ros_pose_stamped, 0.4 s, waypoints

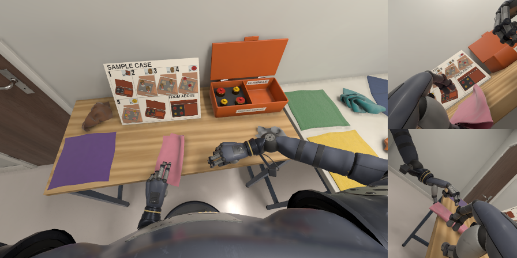R 310 -130 919, 0 50 -87, -1 87 50, 28, tips 15 25 124, 24 69 125, 6 68 125, -10 40 66, -21 39 60. L 311 77 889, 79 -21 -57, -55 15 -82, 69, tips 15 -4 125, 24 -90 126, 6 -88 125, -10 -40 66, -22 -39 59. Base. Head -8 58. Camera 118 -10 1525, 52 -7 -85, -14 -99 0
right_pose: {position: {x: 0.3100, y: -0.1300, z: 0.9187}, orientation: {x: 0.005, y: -0.966, z: -0.259, w: 0.001}}
right_gripper: {position: 0.0285}
right_thumb: {thumb_x: 0.0152, thumb_y: 0.0250, thumb_z: 0.1240}
right_index: {index_x: 0.0236, index_y: 0.0686, index_z: 0.1251}
right_middle: {middle_x: 0.0062, middle_y: 0.0684, middle_z: 0.1249}
right_ring: {ring_x: -0.0098, ring_y: 0.0400, ring_z: 0.0659}
right_little: {little_x: -0.0210, little_y: 0.0386, little_z: 0.0597}
left_pose: {position: {x: 0.3111, y: 0.0768, z: 0.8889}, orientation: {x: -0.537, y: 0.705, z: -0.367, w: 0.283}}
left_gripper: {position: 0.0694}
left_thumb: {thumb_x: 0.0147, thumb_y: -0.0043, thumb_z: 0.1245}
left_index: {index_x: 0.0236, index_y: -0.0896, index_z: 0.1258}
left_middle: {middle_x: 0.0062, middle_y: -0.0879, middle_z: 0.1252}
left_ring: {ring_x: -0.0100, ring_y: -0.0400, ring_z: 0.0658}
left_little: {little_x: -0.0217, little_y: -0.0387, little_z: 0.0592}
base: {forward: 0.0000, left: 0.0000, turn_left: 0.000}
head: {pan: -0.139, tilt: 1.013}

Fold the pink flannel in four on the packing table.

right_pose: {position: {x: 0.3103, y: -0.1299, z: 0.9187}, orientation: {x: 0.005, y: -0.966, z: -0.259, w: 0.001}}
right_gripper: {position: 0.0283}
right_thumb: {thumb_x: 0.0152, thumb_y: 0.0252, thumb_z: 0.1240}
right_index: {index_x: 0.0235, index_y: 0.0687, index_z: 0.1253}
right_middle: {middle_x: 0.0061, middle_y: 0.0688, middle_z: 0.1251}
right_ring: {ring_x: -0.0099, ring_y: 0.0399, ring_z: 0.0658}
right_little: {little_x: -0.0207, little_y: 0.0386, little_z: 0.0598}
left_pose: {position: {x: 0.3075, y: 0.0779, z: 0.8835}, orientation: {x: -0.537, y: 0.705, z: -0.367, w: 0.283}}
left_gripper: {position: 0.0587}
left_thumb: {thumb_x: 0.0148, thumb_y: -0.0102, thumb_z: 0.1245}
left_index: {index_x: 0.0236, index_y: -0.0851, index_z: 0.1258}
left_middle: {middle_x: 0.0062, middle_y: -0.0803, middle_z: 0.1252}
left_ring: {ring_x: -0.0101, ring_y: -0.0403, ring_z: 0.0657}
left_little: {little_x: -0.0215, little_y: -0.0387, little_z: 0.0594}
